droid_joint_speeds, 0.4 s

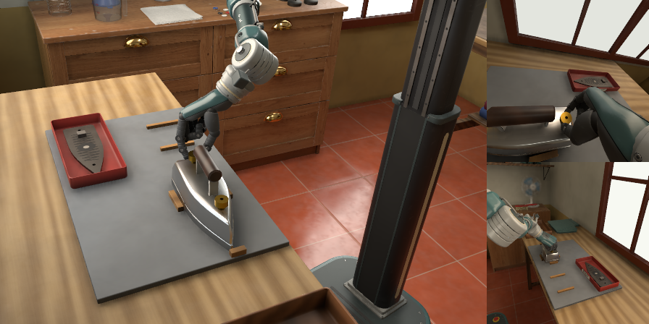R joints 28 43 -73 104 -2 -72 122, 479 -136 93, 21 24 -95, 74 -67 0, 7, tips 12 34 123, 16 66 125, 6 45 63, -10 43 56, -22 42 51. Torso joints 900. Base. Camera 946 622 669, -51 -66 -55, -81 59 5

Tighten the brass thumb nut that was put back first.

[0.02, 0.06, -0.03, 0.00, 0.02, 0.17, -0.14, 1.00, -0.038, -0.091, 0.058, -0.022, 0.095, 0.059, 0.000, 0.000, -0.002, 0.000, 0.000, 0.000, 0.000, 0.000, 0.000, 0.000, 0.000, 0.000, 0.000]
